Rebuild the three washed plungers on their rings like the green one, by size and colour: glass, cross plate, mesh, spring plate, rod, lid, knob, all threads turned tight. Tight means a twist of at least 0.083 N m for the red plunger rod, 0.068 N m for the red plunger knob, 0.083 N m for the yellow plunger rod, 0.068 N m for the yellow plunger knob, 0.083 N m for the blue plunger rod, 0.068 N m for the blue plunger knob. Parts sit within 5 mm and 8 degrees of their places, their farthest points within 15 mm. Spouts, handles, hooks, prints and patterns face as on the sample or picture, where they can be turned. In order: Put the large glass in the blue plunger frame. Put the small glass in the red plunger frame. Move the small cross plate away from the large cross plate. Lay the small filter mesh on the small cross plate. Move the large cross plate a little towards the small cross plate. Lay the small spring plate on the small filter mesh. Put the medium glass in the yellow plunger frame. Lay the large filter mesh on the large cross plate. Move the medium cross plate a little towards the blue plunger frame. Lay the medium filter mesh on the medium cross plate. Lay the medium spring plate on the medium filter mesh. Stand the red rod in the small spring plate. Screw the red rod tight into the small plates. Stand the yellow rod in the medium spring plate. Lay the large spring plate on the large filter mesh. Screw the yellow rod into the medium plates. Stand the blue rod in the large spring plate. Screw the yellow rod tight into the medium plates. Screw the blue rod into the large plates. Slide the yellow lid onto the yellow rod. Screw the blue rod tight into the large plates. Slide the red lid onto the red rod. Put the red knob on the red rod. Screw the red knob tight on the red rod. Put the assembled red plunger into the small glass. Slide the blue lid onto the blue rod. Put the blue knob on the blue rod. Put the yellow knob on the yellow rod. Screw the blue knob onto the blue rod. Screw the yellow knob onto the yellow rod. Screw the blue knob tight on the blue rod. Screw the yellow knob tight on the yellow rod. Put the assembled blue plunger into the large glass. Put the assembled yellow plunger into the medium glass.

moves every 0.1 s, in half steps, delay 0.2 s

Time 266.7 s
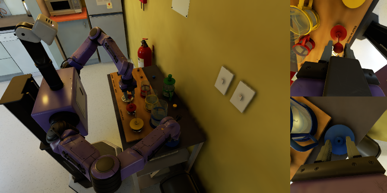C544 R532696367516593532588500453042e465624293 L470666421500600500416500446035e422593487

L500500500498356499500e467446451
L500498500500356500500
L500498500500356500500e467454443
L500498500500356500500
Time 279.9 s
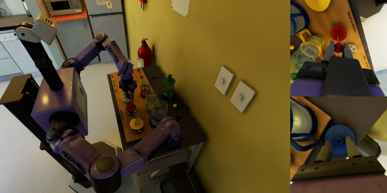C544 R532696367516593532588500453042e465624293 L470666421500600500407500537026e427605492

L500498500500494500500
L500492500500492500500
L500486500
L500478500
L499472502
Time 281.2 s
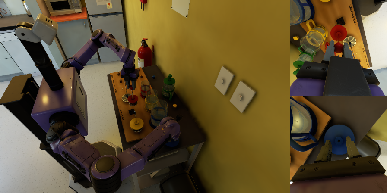C544 R532696367516593532588500453042e465624293 L474650429500600500406500535026e422600494

L557422599e491496505
L560434601501504498500
L559460603500504500500
L557484599
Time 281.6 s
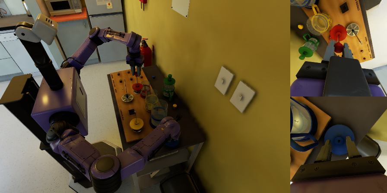C544 R532696367516593532588500453042e465624293 L483636444500600500407500537026e418597495

L544506579
L532516553
L516514528
L507508511
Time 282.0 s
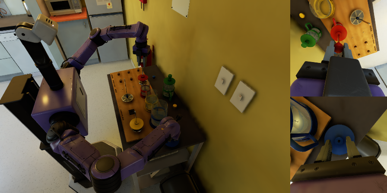C544 R532696367516593532588500453042e465624293 L491632460500600500408500538026e419599496

hold
L500500500
hold
hold
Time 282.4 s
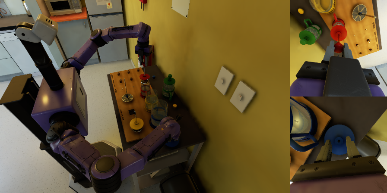C544 R532696367516593532588500453042e465624293 L494634463500600500408500538026e420601497

L496500502498500496500
L492502504496500492500
L484508510492500481500
L476512517487502474500
L473514522485502468500
L471514523485500468500e435550578
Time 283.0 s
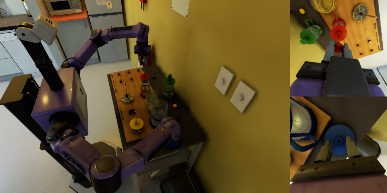C544 R532696367516593532588501453042e465624293 L493634464504600499408504538026e418602500

L475510518488500473500
L483508512491500480500
L489512507
L493518502
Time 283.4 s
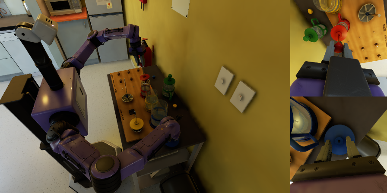C544 R532696368516593532588500453042e465624293 L488637467521597491410523538026e408609512

L490518503
L488512506
L487504507
L488500506
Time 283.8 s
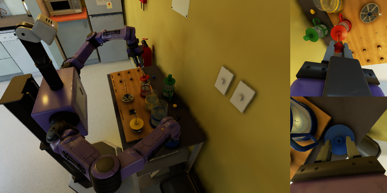C544 R532696367516593532588501453042e465624293 L487639468526596489412528537026e404612515

L490504503
L497510500
L504516498502500504500
L512518494505500509500
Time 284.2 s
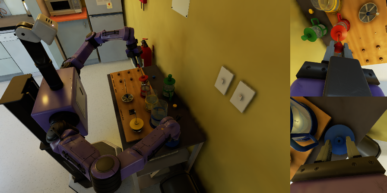C544 R532696367516593532588500453042e465624293 L485640469526596489412528537026e402612516

L524516489509500520500
L537512483513500528500
L545512479516500538500
L549512477517500539500
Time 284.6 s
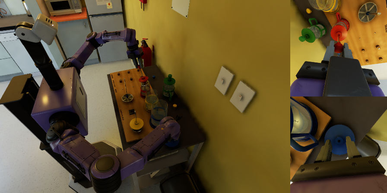C544 R532696367516593532588500453042e465624293 L486642469522597491411524538026e405612515

L537510483513500528500
hold
hold
hold
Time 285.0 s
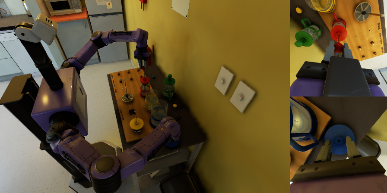C544 R532696367516593532588500453042e465624293 L493643465502600499408502539026e418606502

hold
hold
L503514500
L502522501e505518507
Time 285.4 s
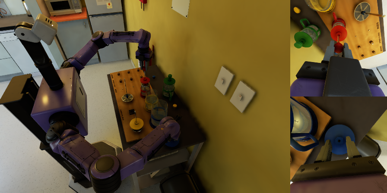C544 R532696367516593532588500453042e465624293 L494643465500600500408500539026e420605500

L502536501
L502544501
L504546501
L504546501
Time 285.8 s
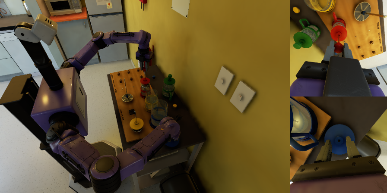C544 R532696367516593532588500453042e465624293 L494645465500600500408500539026e420607501

L503542502
L499542504
L498540503
L496540499
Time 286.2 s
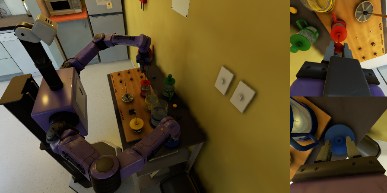C544 R532696367516593532588500453042e465624293 L494651465500600500408500539026e421610502

L500540497
L501540496
L504544498
L503546502
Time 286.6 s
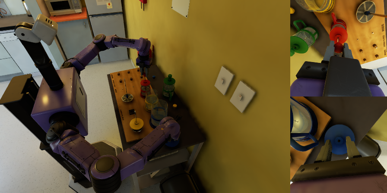C544 R532696367516593532588500453042e465624293 L494656465501600500408501539026e420612504

L502544504e501528511
L500538503
L502528501
hold
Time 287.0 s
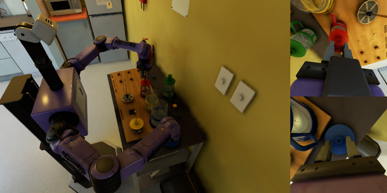C544 R532696367516593532588500453042e465624293 L494662465500600500408500539026e421614505

hold
hold
L502512501
hold
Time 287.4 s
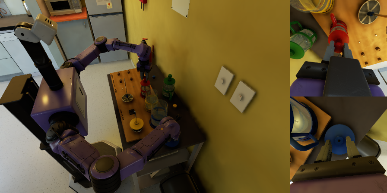C544 R532696367516593532588500453042e465624293 L494664465500600500408500539026e421616505

L502508501
L502504501
L502500501
hold
L502502501500500500510
L502502501500500500509
hold
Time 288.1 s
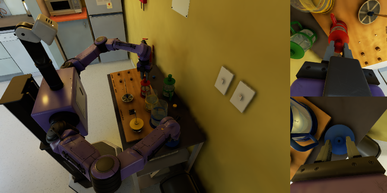C544 R532696367516593532588500453042e465624293 L494664465500600500408500539032e421616505

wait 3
R500512500 L500486500
R500522500 L498472503
R500532500 L492446514
R500532500 L485432532
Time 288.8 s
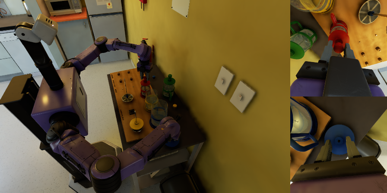C544 R532696367516593532588500453042e465624293 L494664465500600500408500539035e421616505

R500522500 L473434563500502500500
R499512502501500498480 L459452593500504500500e445494543
L449472615e431510558
L444486624500506500500e427520559
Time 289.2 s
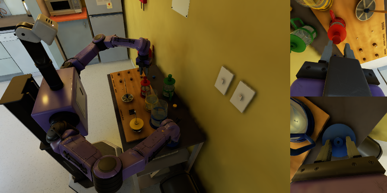C544 R532701367516593532588501453042e466626294 L493655469500600500408500539035e418612506

L445490627e425522555
L443494626502506501500
L443494626
L443494626500506503500
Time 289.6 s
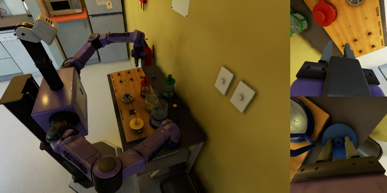C544 R532702368517593532588500453025e466626293 L484651488501600500409501542035e406614515

R500500500498500499496 L445494627
L446494626500506500500
L448496620e446526523
R500500500500500500500 L450496611500504500500
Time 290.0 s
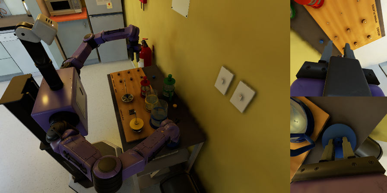C544 R532702368517593532588500453025e466626293 L475650507500600500410500544035e395617521

L460496588
L473496563502502501500
L485498534502502501500
hold
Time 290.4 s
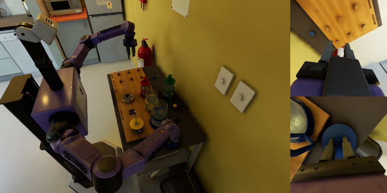C544 R532702368517593532588500453025e466626293 L466650525500600499411501546035e386620524

hold
hold
R500486500
R500466500
R500428500
